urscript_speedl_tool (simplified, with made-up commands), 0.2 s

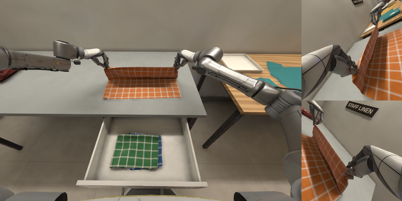R 169 409 662, -28 89 36, -56 -46 69, 0, tips 17 42 136, 27 55 136, 6 54 137, -11 51 131. L -294 410 663, 26 93 24, -71 36 -61, 0, tips 17 -43 135, 27 -55 136, 6 -55 136, -11 -52 132. Base. Head 0 49. Camera 1362, 0 75 66, 100 0 0

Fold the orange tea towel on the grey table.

right: speedl(in_tool([0.075, -0.104, -0.007, 0.02, 0.04, -0.04]), a=5)
right: rq_move(255)
right: set_thumb([0.000, 0.000, 0.000])
right: set_index([0.000, 0.000, 0.000])
right: set_middle([0.000, 0.000, 0.000])
right: set_ring([0.000, 0.000, 0.000])
left: speedl(in_tool([0.094, 0.084, 0.013, -0.19, 0.07, 0.19]), a=5)
left: rq_move(254)
left: set_thumb([0.000, 0.000, 0.000])
left: set_index([0.000, 0.000, 0.000])
left: set_middle([0.000, 0.000, 0.000])
left: set_ring([0.000, 0.000, 0.000])
set_base([0.000, 0.000, 0.00])
set_head([0.00, 0.00])
